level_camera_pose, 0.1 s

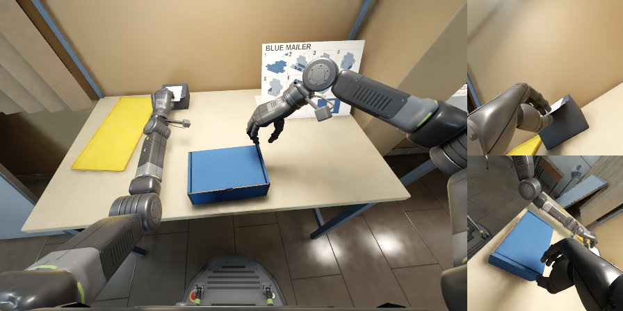R 93 404 364, 0 100 0, -100 0 -4, 26, tips 15 26 124, 21 68 125, 4 68 125, -13 68 121, -27 70 109. L -275 477 672, -6 56 83, 4 83 -56, 5, tips 15 -36 125, 21 -55 126, 4 -55 126, -12 -55 122, -28 -57 109. Base. Head 0 49. Camera 1336, 0 80 60, 100 0 0
R523601341500600500400500496026t500500500i500500500m500500500r500500500l500500500 L431619418494556583504583444005t500500500i500500500m500500500r500500500l500500500 B500500500 E500500

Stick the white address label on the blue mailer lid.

R523601341500600500400500496027t500499500 L431619418494556582504583444000t500496499i500504499m500501499r500506500l500506500
